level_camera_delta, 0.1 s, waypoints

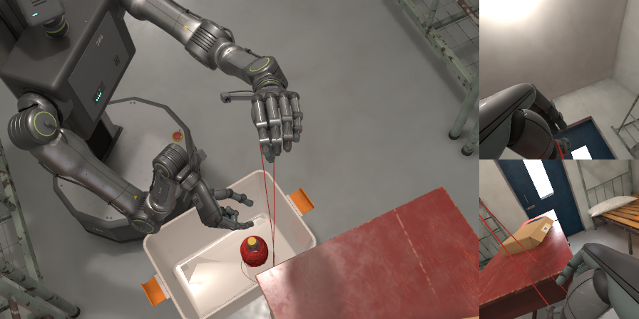R -117 1461 577, 83 55 2, 1 2 -100, 23, tips 18 27 148, 18 84 149, 8 52 88, -12 48 79, -25 47 71. L -37 989 516, 8 10 -99, -4 99 10, 14, tips 18 -40 148, 25 -71 149, 5 -72 149, -15 -72 145, -33 -75 130. Camera 2321, -8 89 45, 100 9 0

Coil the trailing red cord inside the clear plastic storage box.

R501475499498502499499t500500500i500500500m500499499r500500500l501500499 L500500500500499500501t500500500i500500500m500500500r500500500l500500500
